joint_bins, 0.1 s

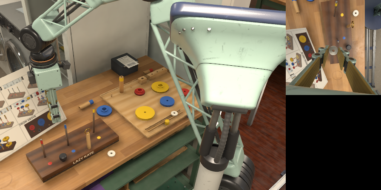R joints -25 22 108 -2 50 130, 648 277 211, 1 -2 -100, -97 25 -1, 32. Torso joints 22. Base. Camera -236 603 1012, 59 -52 -62, -64 -77 4

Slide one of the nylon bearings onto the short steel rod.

123 130 129 128 125 133 0 128 128 128 128
